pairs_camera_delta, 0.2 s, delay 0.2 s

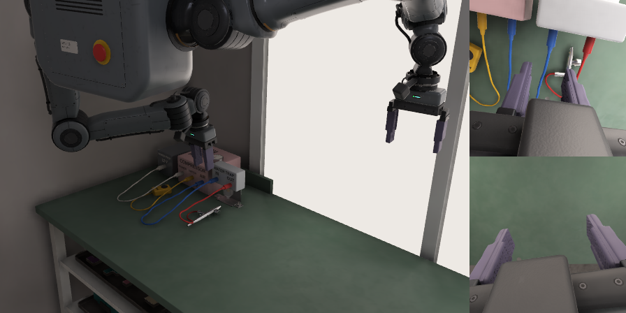R 396 -34 1193, -1 92 38, 82 23 -53, 94. L -94 20 1632, 10 87 48, 71 28 -65, 40. Base. Camera 784, 1 -92 -38

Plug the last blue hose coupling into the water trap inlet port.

R: position x=+0 y=+0 z=+0 rotation rx=+0.0 ry=+0.0 rz=-0.1 | L: position x=-8 y=-8 z=-12 rotation rx=+2.9 ry=+1.3 rz=-3.1
